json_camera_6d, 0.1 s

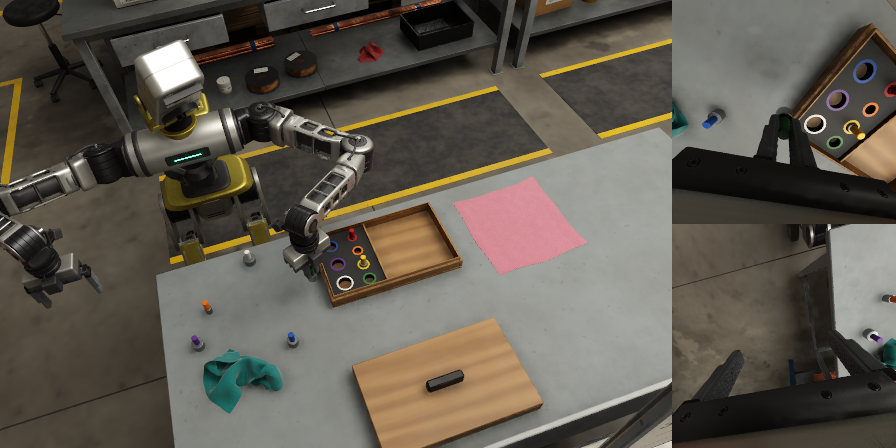R -630 170 1240, 8 62 78, 95 -28 13, 110. L -64 121 1334, 7 61 79, 76 -54 36, 14. Base. Camera 1238, -8 -62 -78
{"right": {"position": [-0.630, 0.170, 1.240], "rotation": [-0.300, -0.732, 0.612, 0.951, -0.282, 0.129], "gripper": 0.110}, "left": {"position": [-0.064, 0.121, 1.334], "rotation": [-0.644, -0.573, 0.506, 0.761, -0.542, 0.355], "gripper": 0.014}, "base": [0.000, 0.000, 0.000]}

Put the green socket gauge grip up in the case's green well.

{"right": {"position": [-0.630, 0.170, 1.240], "rotation": [-0.300, -0.732, 0.612, 0.951, -0.281, 0.130], "gripper": 0.110}, "left": {"position": [-0.017, 0.110, 1.337], "rotation": [-0.645, -0.571, 0.508, 0.761, -0.544, 0.355], "gripper": 0.000}, "base": [0.000, 0.000, 0.000]}
